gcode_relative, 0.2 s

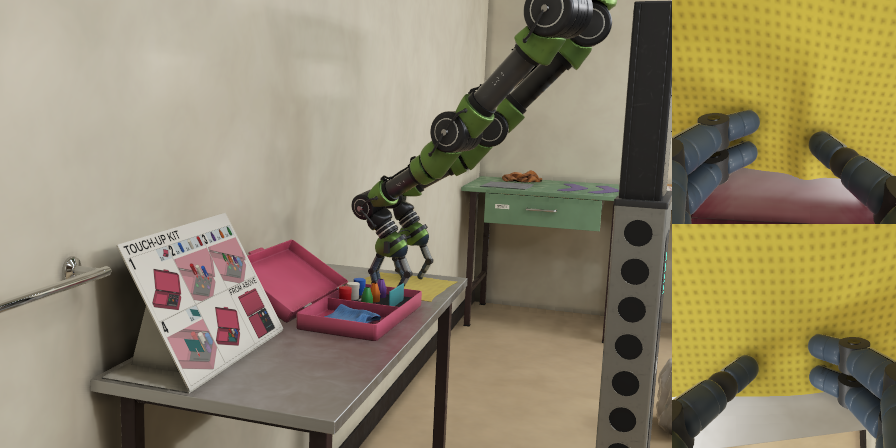R 517 -107 867, 0 0 -100, 100 0 0, 33, tips 0 -26 146, 12 24 146, -12 24 146. L 514 81 867, 1 0 -100, -100 0 -1, 33, tips 0 25 145, 12 -24 147, -12 -25 146. Base. Camera -263 2126 1418, 41 -89 -17, -91 -42 2

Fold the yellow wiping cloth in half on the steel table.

T1 G91 G1 X-0.1 Y0.0 Z1.3 A0.0 B0.3 C0.0 S25.0
T1 M100 (thumb) 0.0 2.1 0.0
T1 M100 (index) 0.0 -2.4 -0.2
T1 M100 (middle) 0.0 -1.6 -0.3
T2 G91 G1 X0.4 Y-0.2 Z-0.9 A0.0 B0.0 C0.0 S24.7
T2 M100 (thumb) 0.0 -2.7 -0.2
T2 M100 (index) 0.0 1.7 0.0
T2 M100 (middle) 0.0 1.5 0.0
